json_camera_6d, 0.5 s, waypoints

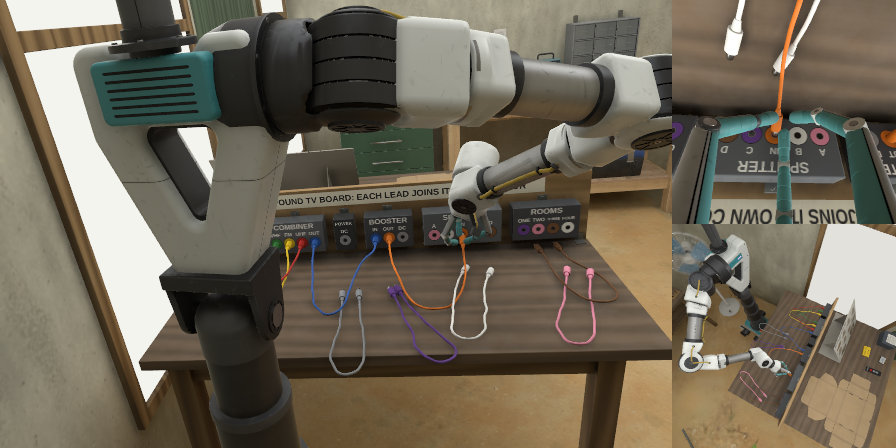R 307 35 1209, 11 51 85, -88 -34 32, 16, tips 0 -14 200, 12 7 200, -12 7 199. Base. Camera 616, -11 -91 -40
{"arm": {"position": [0.307, 0.035, 1.209], "rotation": [-0.459, 0.785, -0.416, -0.882, -0.345, 0.323], "gripper": 0.016, "thumb": [0.000, -0.014, 0.200], "index": [0.012, 0.007, 0.200], "middle": [-0.012, 0.007, 0.199]}, "base": [0.000, 0.000, 0.000]}

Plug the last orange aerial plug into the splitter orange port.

{"arm": {"position": [0.310, 0.031, 1.194], "rotation": [-0.431, 0.792, -0.431, -0.897, -0.327, 0.296], "gripper": 0.016, "thumb": [0.000, -0.014, 0.200], "index": [0.013, 0.007, 0.199], "middle": [-0.012, 0.008, 0.199]}, "base": [0.000, 0.000, 0.000]}
